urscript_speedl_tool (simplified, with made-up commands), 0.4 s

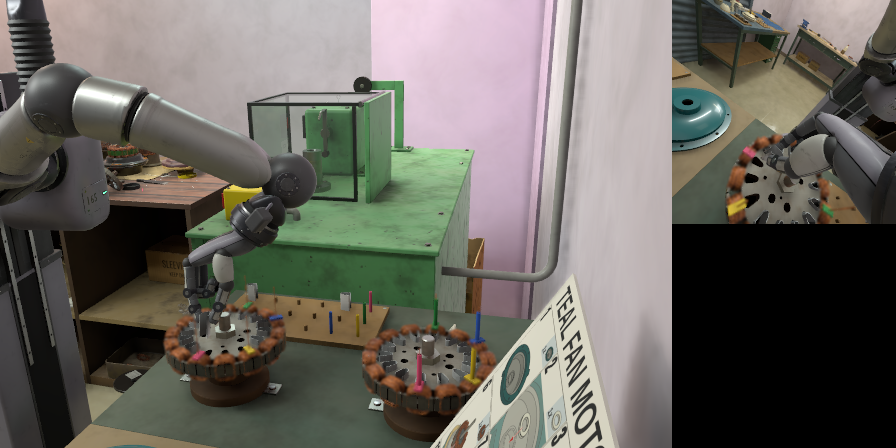R -176 330 664, -9 94 -33, -96 0 27, 1, tips 12 28 105, 13 47 105, 6 37 60, -8 34 53. Base. Camera 449, -1 31 95, 100 3 0

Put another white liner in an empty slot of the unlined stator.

speedl(in_tool([-0.001, 0.001, 0.023, -0.02, 0.01, 0.02]), a=5)
rq_move(255)
set_thumb([0.000, 0.000, 0.000])
set_index([0.000, 0.000, 0.000])
set_middle([0.000, 0.000, 0.000])
set_ring([0.000, 0.000, 0.000])
set_base([0.000, 0.000, 0.000])
